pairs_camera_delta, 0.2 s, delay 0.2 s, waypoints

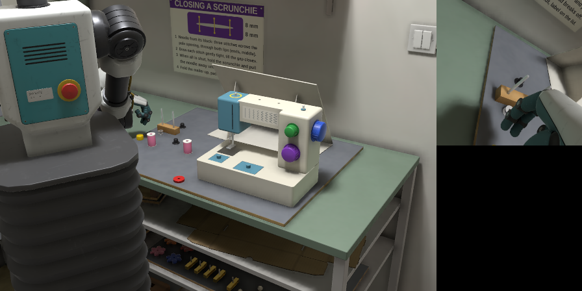R -298 -84 1840, 3 91 42, 82 -26 51, 36, tips 15 21 125, 24 72 125, 6 73 125, -10 40 66, -21 39 60. Base. Camera 1570, -2 -91 -42

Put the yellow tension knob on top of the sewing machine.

position x=+7 y=+35 z=+9 rotation rx=-0.1 ry=+0.0 rz=+0.2 grip=+1 thumb thumb_x=+0 thumb_y=+0 thumb_z=+0 index index_x=-1 index_y=+0 index_z=+1 middle middle_x=+0 middle_y=+0 middle_z=+0 ring ring_x=+1 ring_y=+0 ring_z=+0 little little_x=+0 little_y=+0 little_z=+1 | base forward=+0 left=+0 turn_left=+0.0
